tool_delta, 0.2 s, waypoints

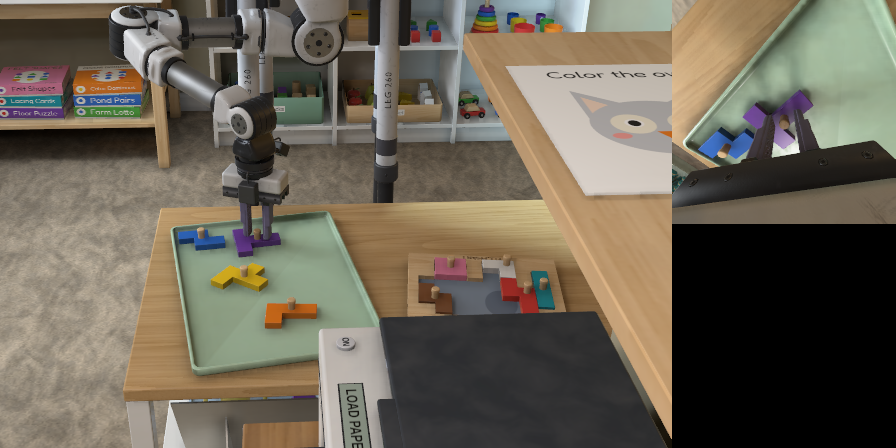R -137 870 1486, 0 100 -1, 95 -1 -30, 28. Base. Camera 903, 0 50 87, 100 -1 0

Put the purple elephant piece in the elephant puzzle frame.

R500500500500500500472 B500500500
